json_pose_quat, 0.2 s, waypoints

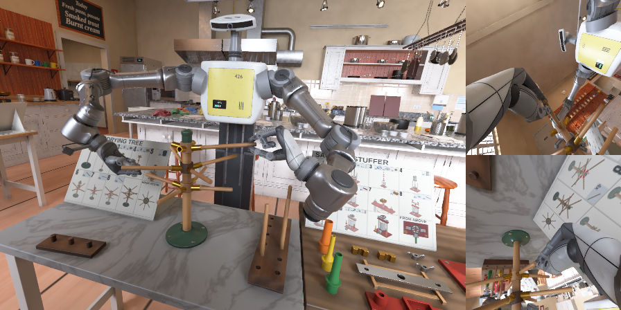R 540 -205 200, 6 99 -14, -50 -9 -86, 0, tips 17 41 134, 19 53 135, 7 47 78, -11 44 70. L 557 179 339, -26 -94 -19, 26 12 -96, 0, tips 17 -39 134, 17 -61 135, 7 -48 68, -11 -46 61. Base. Camera 1145 251 471, -94 -20 -27, -23 97 6
{"right": {"position": [0.540, -0.205, 0.200], "rotation": [0.640, -0.722, 0.217, 0.148], "gripper": 0.000, "thumb": [0.017, 0.041, 0.134], "index": [0.019, 0.053, 0.135], "middle": [0.007, 0.047, 0.078], "ring": [-0.011, 0.044, 0.070]}, "left": {"position": [0.557, 0.179, 0.339], "rotation": [0.016, -0.190, -0.749, 0.634], "gripper": 0.000, "thumb": [0.017, -0.039, 0.134], "index": [0.017, -0.061, 0.135], "middle": [0.007, -0.048, 0.068], "ring": [-0.011, -0.046, 0.061]}, "base": [0.000, 0.000, 0.000]}

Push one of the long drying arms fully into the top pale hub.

{"right": {"position": [0.540, -0.206, 0.200], "thumb": [0.018, 0.045, 0.133], "index": [0.019, 0.053, 0.134], "middle": [0.007, 0.047, 0.076], "ring": [-0.011, 0.044, 0.068]}, "left": {"position": [0.558, 0.178, 0.339], "thumb": [0.015, -0.055, 0.129], "index": [0.020, -0.045, 0.129], "ring": [-0.011, -0.045, 0.061]}}
